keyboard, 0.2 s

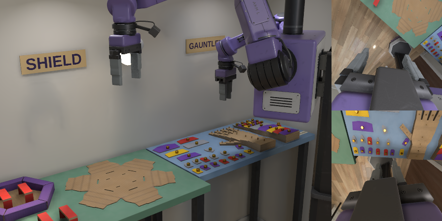R 249 415 1606, 0 100 0, 63 0 78, 30. L -115 220 1090, 0 100 0, 44 0 90, 94. Base. Camera 687, 0 28 96, 100 2 0

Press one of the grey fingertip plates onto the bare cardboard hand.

R> d2 f46 w4 e2
